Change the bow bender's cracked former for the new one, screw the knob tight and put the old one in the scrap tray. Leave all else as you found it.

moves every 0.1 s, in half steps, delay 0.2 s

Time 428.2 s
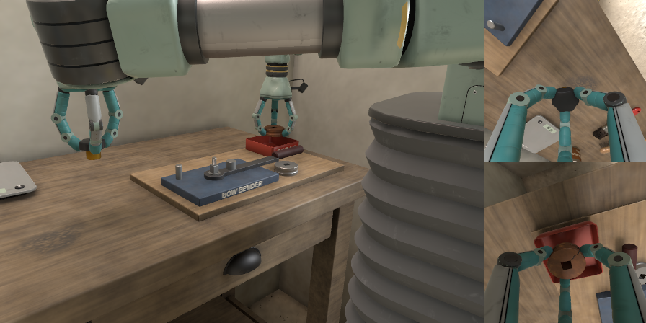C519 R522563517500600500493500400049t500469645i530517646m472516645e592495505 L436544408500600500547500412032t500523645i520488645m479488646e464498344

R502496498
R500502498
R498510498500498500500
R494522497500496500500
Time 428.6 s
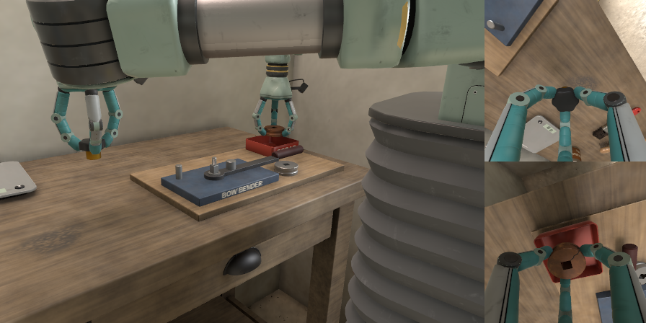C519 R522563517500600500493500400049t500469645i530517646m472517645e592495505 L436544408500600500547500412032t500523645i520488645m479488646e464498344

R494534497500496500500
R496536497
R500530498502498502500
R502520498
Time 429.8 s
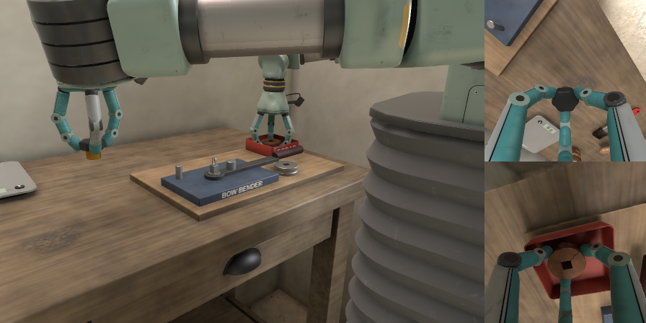C519 R520573517499600500496500400049t500469645i530517646m472517645e590501503 L436544408500600500547500412032t500523645i520488645m479487646e465498344

R504502499t500499500i501501500m499501500
R504498499t500498500i502501500m498501500
R504490499t500499500m499501500
R504478499i502501501
R504460499t500499500
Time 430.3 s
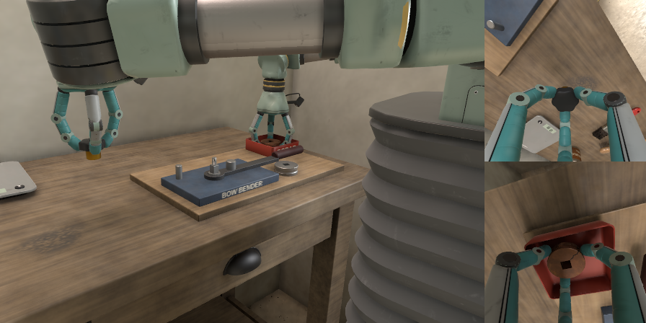C519 R520573517499600500496500400055t500466646i532518646m469518646e590501504 L436544408500600500547500412032t500523645i520488645m479487646e464498344

R505448497t500496500i503502500m498502500
R507446485t500490500i507504500m491505500
R509456469t500490500m492505500
R514468442500504500500i505503500
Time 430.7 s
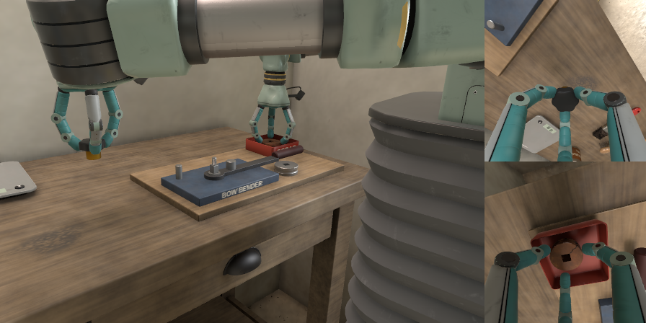C519 R520566516499600500496500400059t500463646i534519646m468519646e591496505 L436544408500600500547500412032t500523645i520488645m479487646e464498344

R516478418500506500500
R522488398498510500500t500498501m499501501
R523494388498512500500
R524498384498512500500
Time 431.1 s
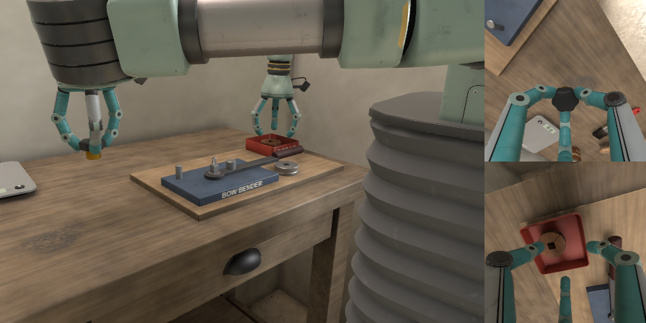C519 R523560505499600501493501400075t500455646i540522646m461523646e595494506 L436544408500600500547500412032t500523645i520488645m479487646e464498344

R524498382500510500500
R523500388500510500500
R522504396498512500500
R519508416498512498500
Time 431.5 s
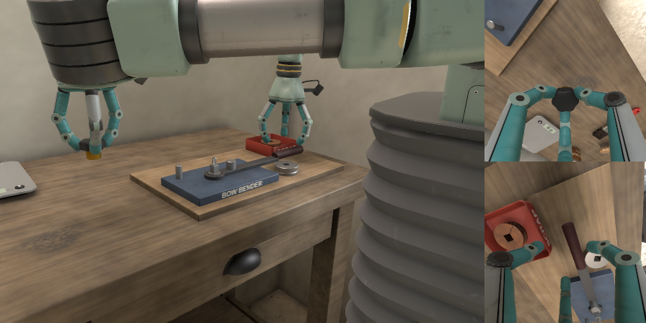C519 R527560483499600501486500401076t500454647i540522646m460524647e594496506 L436544408500600500547500412032t500523645i520488645m479487646e464498344

R515510434498510500500
R511512457498508500500
R508514477
R503508492500502500500
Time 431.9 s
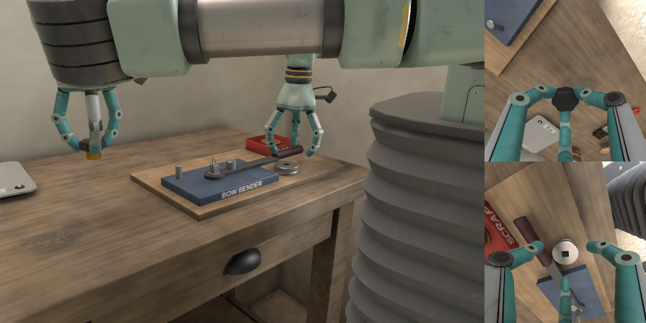C519 R530562467499600500478500402076t500454647i540522646m460524647e590500504 L436544407500600500547500412032t500523645i520488645m479487646e465498344

hold
hold
hold
R504498499
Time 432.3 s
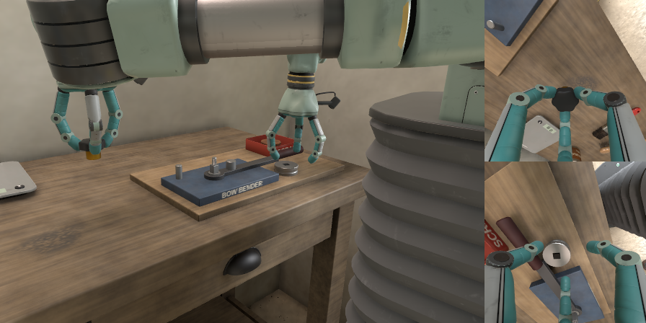C519 R530564466499600500477500403076t500454647i540522646m460524647e590501504 L436544408500600500547500412032t500523645i520488645m479487646e464498344

R502500498500502500500 Lt499470482i463520472m539523466
R500510498500512500500
R496520497500520500500
R496532497500524500500
R498538498500522500500
R500534498500514500500
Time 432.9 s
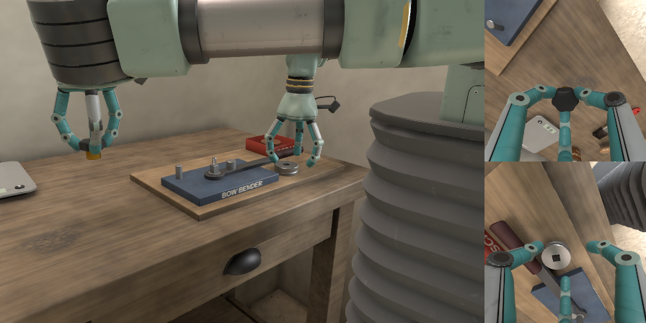C519 R529567465499600500467500406076t500454647i540522646m460523647e589504503 L436544407500600500547500412032t500523645i520488645m479487646e465498344

R502524498500506500500
R502512498500502500500
hold
hold
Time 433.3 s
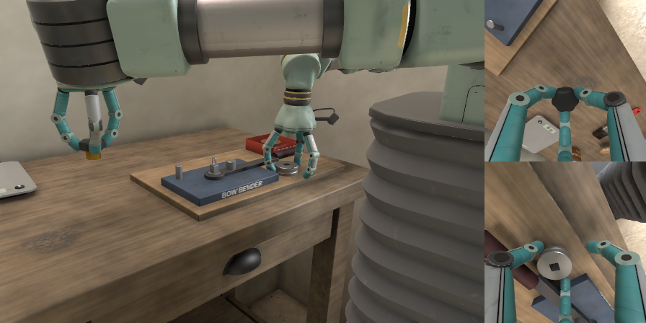C519 R529573465500600500461500408076t500454647i540522646m460523647e589508502 L436544408500600500547500412032t500523645i520488645m479487646e465498344

Rt500504500i496498500m504497500
Rt500507500i494497500m506496500
Rt500510498i488493498m512492497
Rt500503500i498499501m502498500
Ri496498501
